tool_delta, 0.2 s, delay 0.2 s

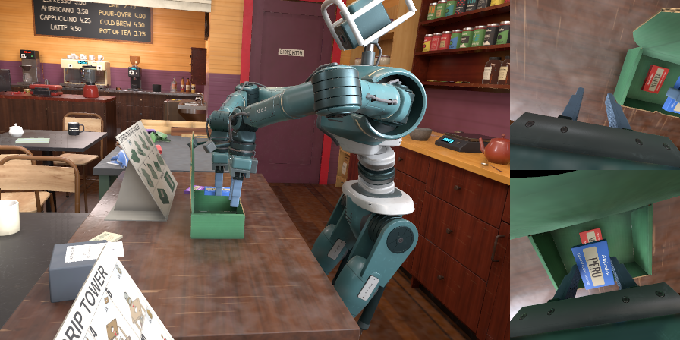R -94 344 1147, -1 100 2, -12 -2 99, 55. L -37 313 959, -9 100 -1, -13 0 99, 40. Base. Camera 462, 1 24 97, 100 -6 0

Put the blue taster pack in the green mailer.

R498502546500500500497 B500500500
